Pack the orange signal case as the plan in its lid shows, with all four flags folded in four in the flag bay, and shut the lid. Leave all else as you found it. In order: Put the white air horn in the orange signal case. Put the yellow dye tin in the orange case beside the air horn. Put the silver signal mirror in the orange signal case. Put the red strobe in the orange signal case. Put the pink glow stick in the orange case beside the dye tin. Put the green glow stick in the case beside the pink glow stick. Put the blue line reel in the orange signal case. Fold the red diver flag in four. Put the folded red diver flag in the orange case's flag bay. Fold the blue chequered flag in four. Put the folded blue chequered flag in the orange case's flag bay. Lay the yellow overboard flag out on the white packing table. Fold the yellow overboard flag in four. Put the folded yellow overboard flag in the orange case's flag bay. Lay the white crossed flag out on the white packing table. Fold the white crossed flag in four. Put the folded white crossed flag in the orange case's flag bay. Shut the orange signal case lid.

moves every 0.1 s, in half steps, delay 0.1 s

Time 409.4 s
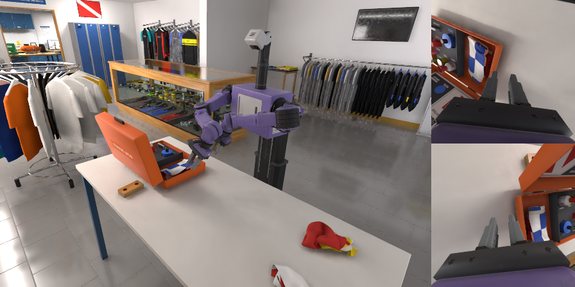C524 R476645507452588503432461562026e484598590 L503645550463590520573542446026e573570479

B500500582
B500500579
B500500575
B500500568
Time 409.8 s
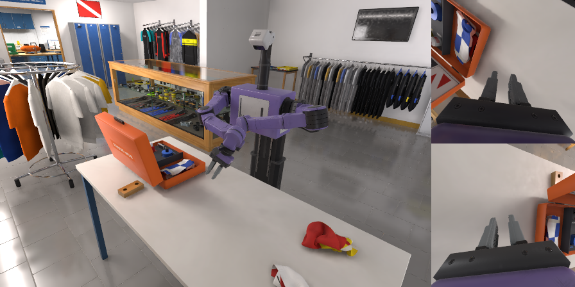C524 R501645486453588492420461545026e490598570 L518645535459590511583542464026e602570481

B500500559
B500500547
B500500534
R497500502 B500500520
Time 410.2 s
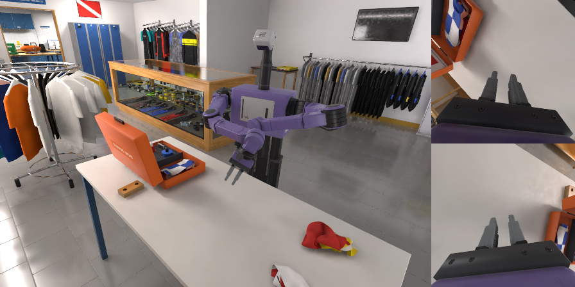C524 R521645476454588485414461532026e498598555 L530645526457590505588542477026e623570488

L497500502
R495500503
hold
hold
